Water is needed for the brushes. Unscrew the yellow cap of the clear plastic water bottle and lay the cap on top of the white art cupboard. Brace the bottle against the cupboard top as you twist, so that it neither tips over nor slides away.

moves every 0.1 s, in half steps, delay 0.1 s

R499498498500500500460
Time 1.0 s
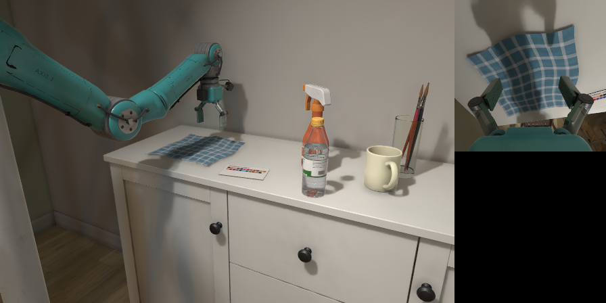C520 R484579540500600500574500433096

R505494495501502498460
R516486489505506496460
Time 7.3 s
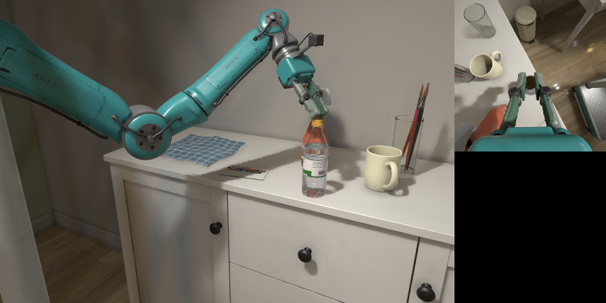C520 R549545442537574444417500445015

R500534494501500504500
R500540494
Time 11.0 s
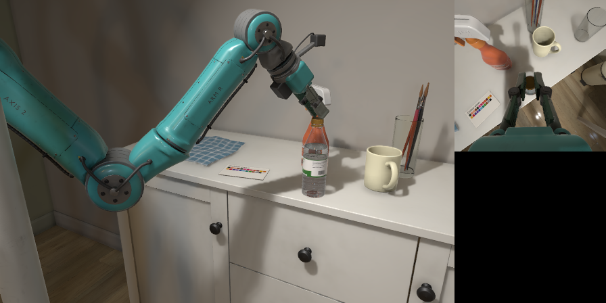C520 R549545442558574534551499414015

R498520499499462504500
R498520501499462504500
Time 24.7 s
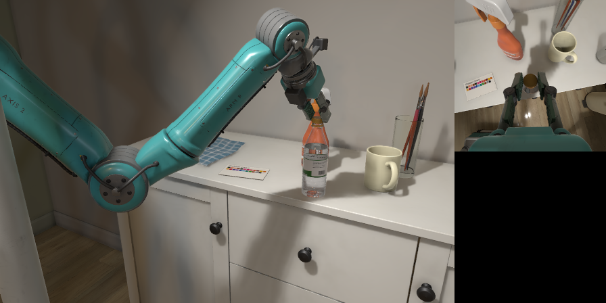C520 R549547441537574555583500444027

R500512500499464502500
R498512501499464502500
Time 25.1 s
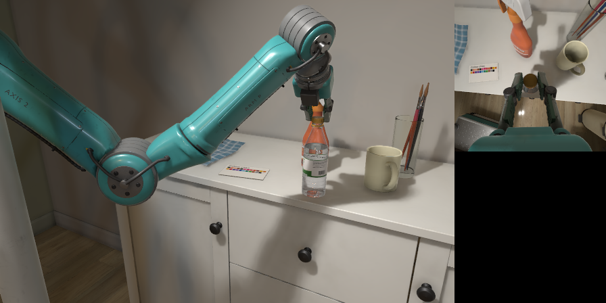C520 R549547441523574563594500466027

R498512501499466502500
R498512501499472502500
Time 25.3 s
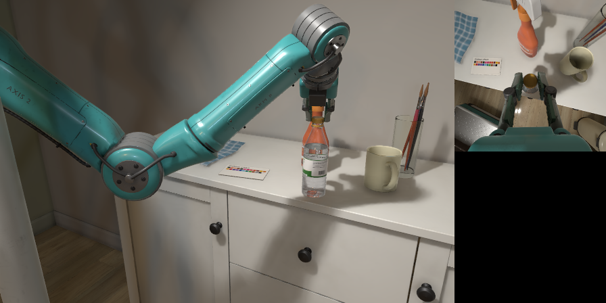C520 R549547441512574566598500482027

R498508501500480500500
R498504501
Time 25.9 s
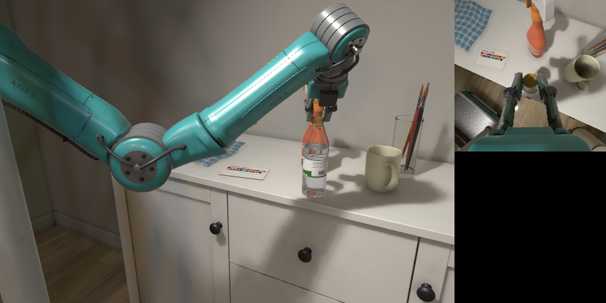C520 R549546441506574567600500490026

R498478501
R498480499
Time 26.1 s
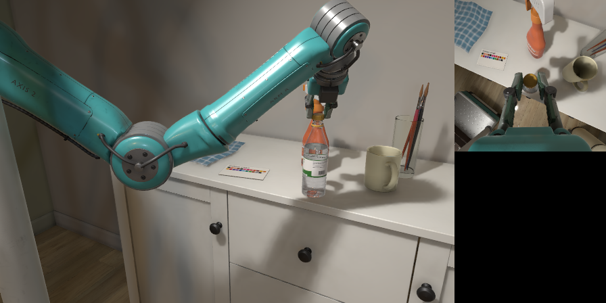C520 R549544441506574567600500490026

R498484499
hold
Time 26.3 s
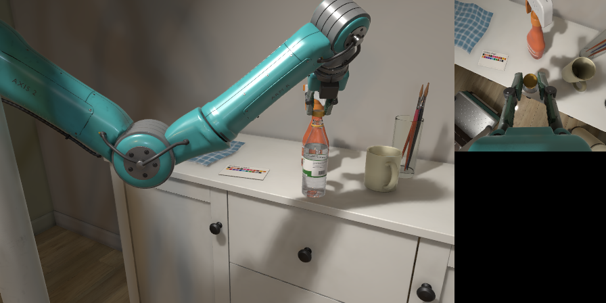C520 R549542441506574566600500490026

hold
hold
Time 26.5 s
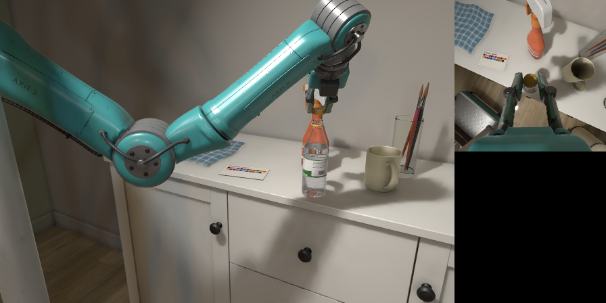C520 R549542441506574567600500491026

R508496491500502500500
R521494479500506500500
R536498465502510499500
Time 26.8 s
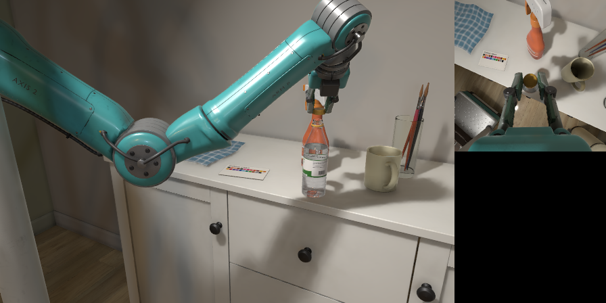C520 R552541439507574566599500489026

R543506454502514499500
R548524451499518498500
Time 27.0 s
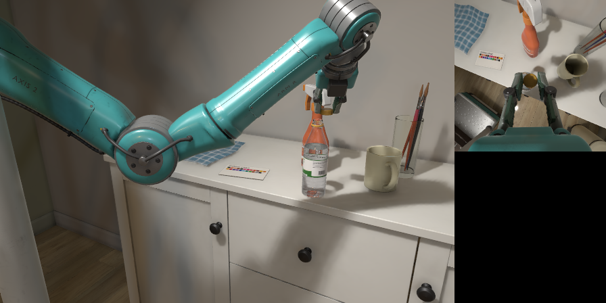C520 R557542434510574567599501484026

R548542451499518498500
R543560461500518500500
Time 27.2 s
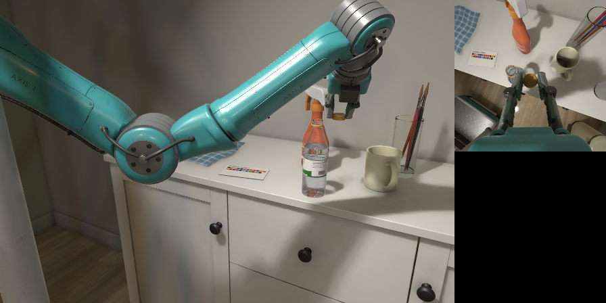C520 R561546430514574566598500479026

R535572471499516498500
R529580484499514498500
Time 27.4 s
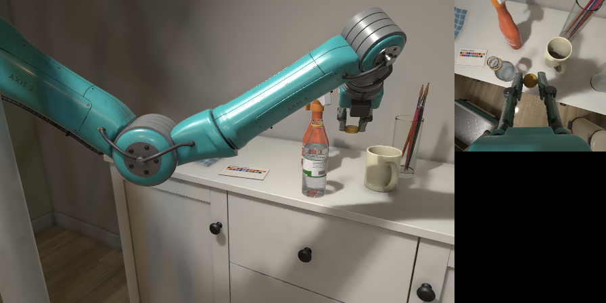C520 R567555425519574565596500472026

R522584490498514499500
R517586495498514501500
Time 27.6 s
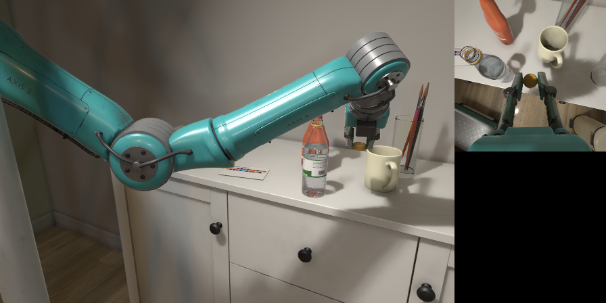C520 R569562424521574564595500468026

R514586498500512500500
R511580501499510498500
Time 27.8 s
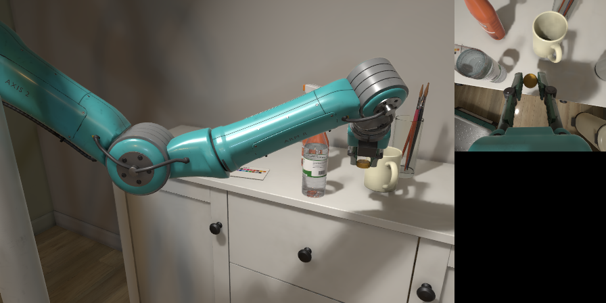C520 R572574424525574562593501463026

R507574502499510498500
R503556503499510498500
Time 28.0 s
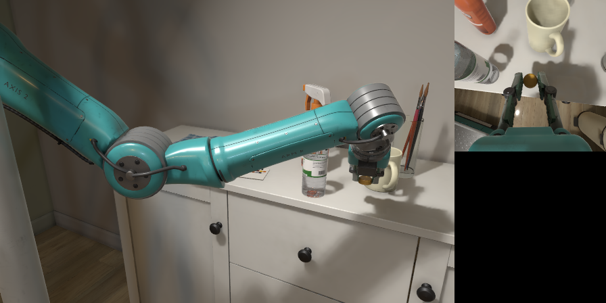C520 R573581424526574562592500460026

R501540502
R500524500500504500500
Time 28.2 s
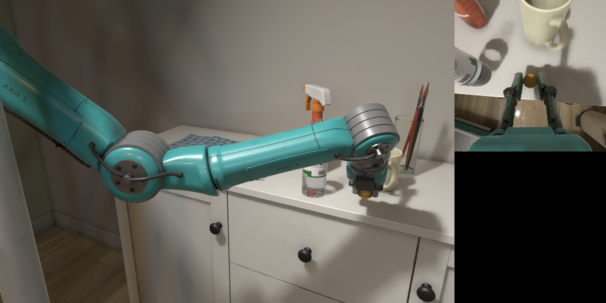C520 R573587424529574561590500457026

R499514498
R498510499500502500500
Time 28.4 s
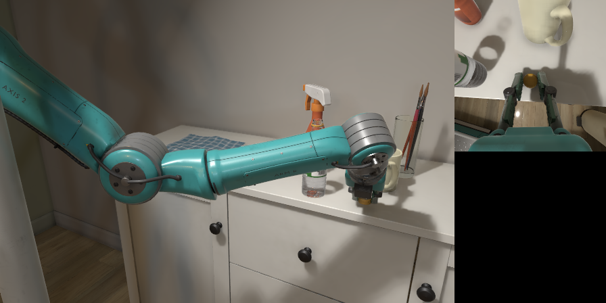C520 R574590424529574560590500456026

R498510501
R498504501500502500500
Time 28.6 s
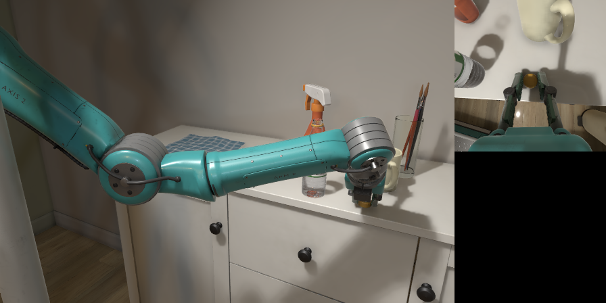C520 R574592424530574560590500456027

hold
hold
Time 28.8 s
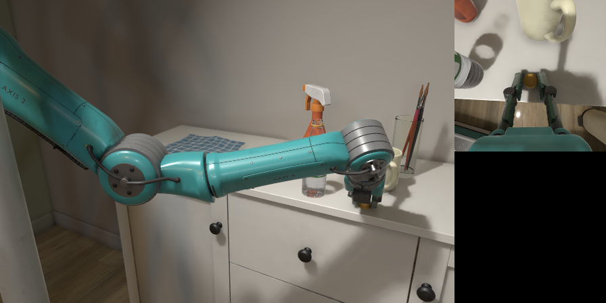C520 R574592424530574560589500455026

hold
R498496501500500500529
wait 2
R498496499
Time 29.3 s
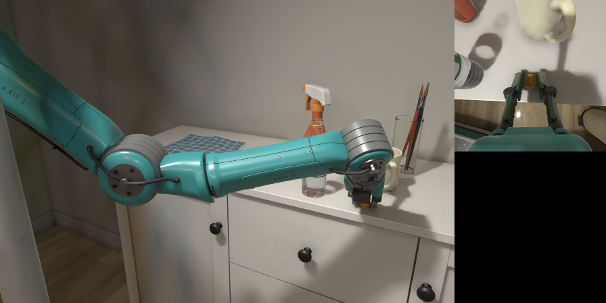C520 R574592424530574560589500455026

hold
hold
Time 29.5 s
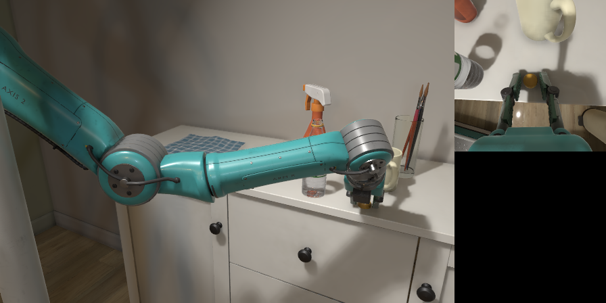C520 R574592424530574560589500455049

hold
hold
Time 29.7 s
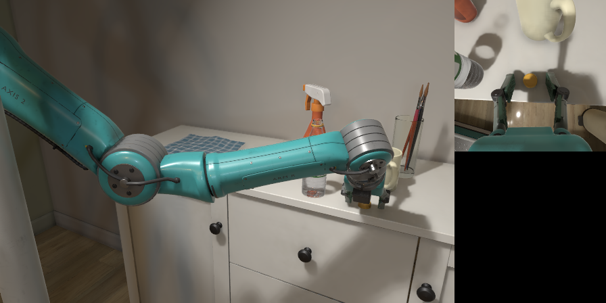C520 R574592424530574560589500455056

R498494499
R498480499
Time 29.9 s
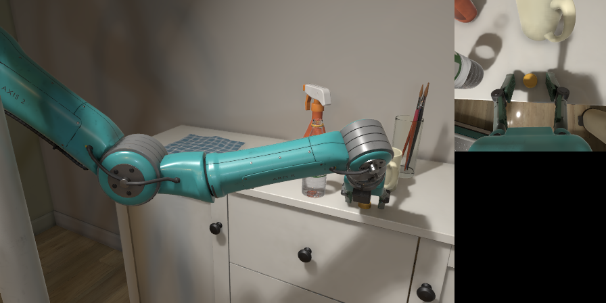C520 R574591424530574560589500455056

R496462495
R495440483500502500500
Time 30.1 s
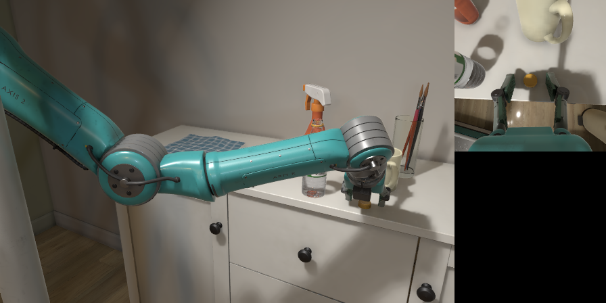C520 R574588423530574560589500455056

R493424469500504500500
R489418453500506500500
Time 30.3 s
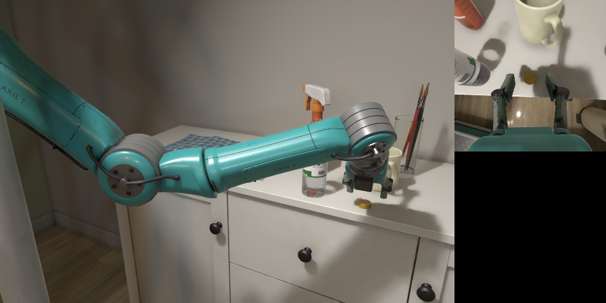C520 R573580420531574559588500453056

R487420439500508500500
R485430434500510500500
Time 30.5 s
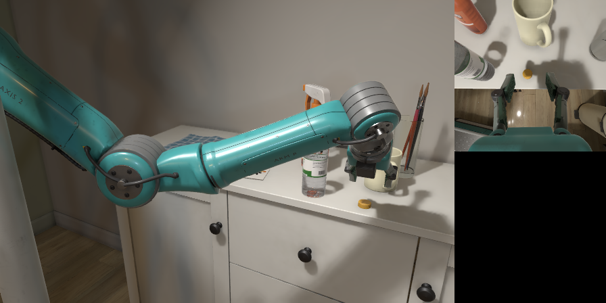C520 R572571413533574558587500450056

R486442437500508500500
R490460451500506500500
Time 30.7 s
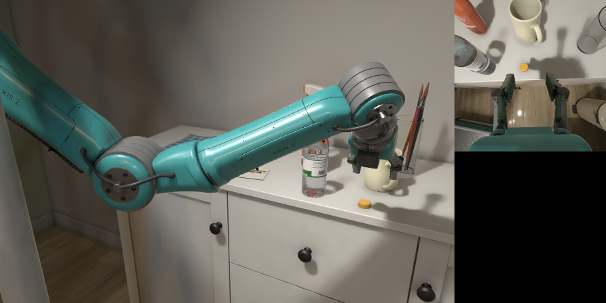C520 R570565407535574557585500447056

R493472467500504500500
R494486485500502500500
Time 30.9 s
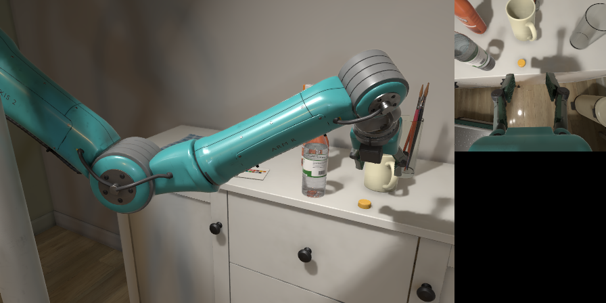C520 R570562403536574556584500446056

R496494495
hold
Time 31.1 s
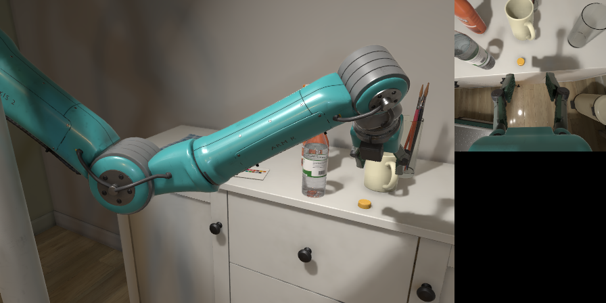C520 R570562402536574556584500446056

hold
hold
hold
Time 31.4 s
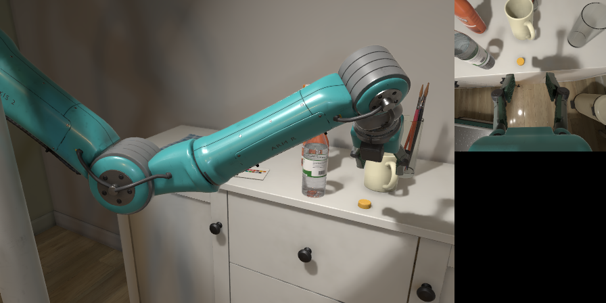C520 R570562402536574556584500446056

hold
R497498503
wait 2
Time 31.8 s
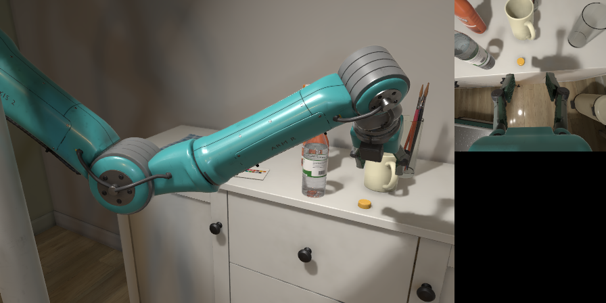C520 R570562402536574556584500446056

hold
hold
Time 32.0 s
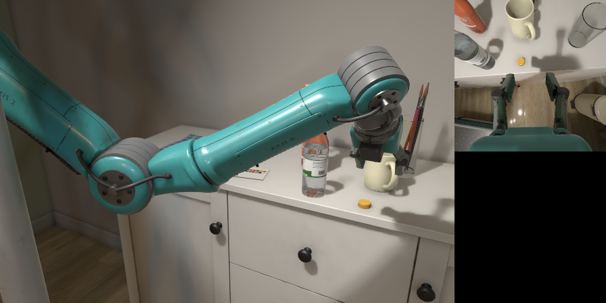C520 R570562402536574556584500446056

hold
hold
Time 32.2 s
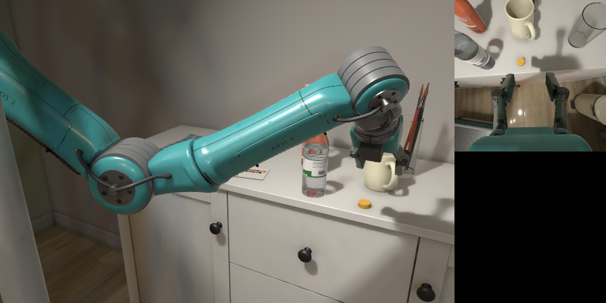C520 R570562402536574556584500446056

hold
hold
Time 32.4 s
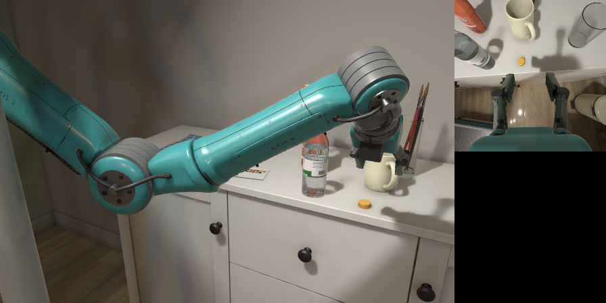C520 R570562402536574556584500446056

hold
hold
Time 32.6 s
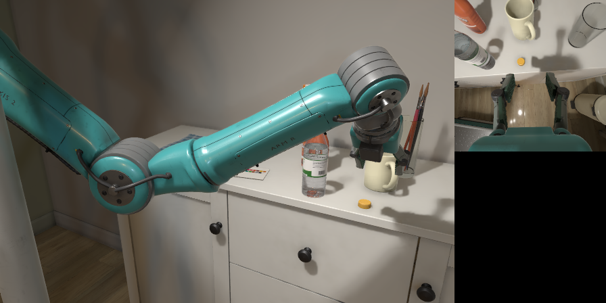C520 R570562402536574556584500446056

done
